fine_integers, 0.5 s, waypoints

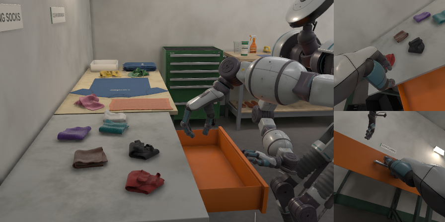R 380 -3 650, 85 10 -52, 53 -13 84, 0, tips 83 117 98, 33 101 130, 7 105 137. L 684 259 974, 0 0 -100, -100 -7 0, 34, tips 21 -31 153, 30 -85 154, 6 -85 155. Base. Camera 946 1321 1394, -13 -94 -30, -99 13 1
37993,-334,64965,17054,15801,10514,0,8287,11737,9830,3309,10060,12976,664,10498,13687,68442,25922,97421,22927,-21453,-80,3373,2140,-3101,15308,2972,-8501,15443,585,-8527,15460,0,0,0

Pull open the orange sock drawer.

36416,-613,64819,16879,15787,10790,0,8290,11735,9827,3209,9560,12876,664,10498,13787,68381,25877,97479,22935,-21460,-80,3379,2155,-3059,15323,2970,-8485,15442,588,-8549,15466,15,-2,0
